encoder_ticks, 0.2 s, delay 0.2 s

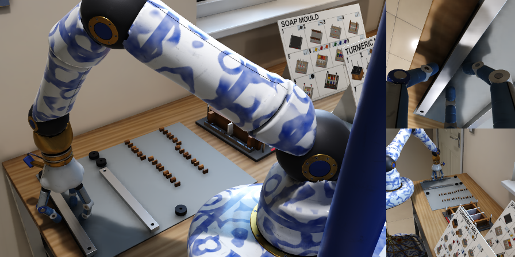R joints -38 50 -20 97 26 37 104, 509 189 24, 0 0 -100, -19 -98 0, 45, tips 0 -31 147, 26 15 147, -26 15 146. Torso joints 507. Base. Camera -131 470 662, 57 -62 -54, -73 -68 1
1621,2622,1821,3156,2343,2467,3234,45,0,-31,147,26,15,147,-26,15,146,507,0,0,2048

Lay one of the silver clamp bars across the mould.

1622,2632,1825,3152,2346,2459,3233,45,0,-31,147,27,15,146,-26,15,146,507,0,0,2048
